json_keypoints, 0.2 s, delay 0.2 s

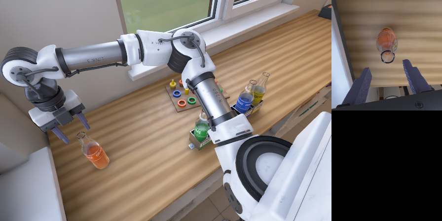R 691 201 245, -8 1 -100, -2 -100 0, 56. Base. Camera 288 197 661, 48 -44 -76, -71 -70 -4
{"arm": {"points": [700.7, 200.5, 364.2, 692.0, 239.1, 244.7, 690.7, 163.3, 244.4]}, "base": [0.0, 0.0, 0.000]}

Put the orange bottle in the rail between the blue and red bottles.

{"arm": {"points": [709.2, 196.0, 333.4, 700.5, 234.6, 213.9, 699.1, 158.8, 213.6]}, "base": [0.0, -0.1, 0.000]}
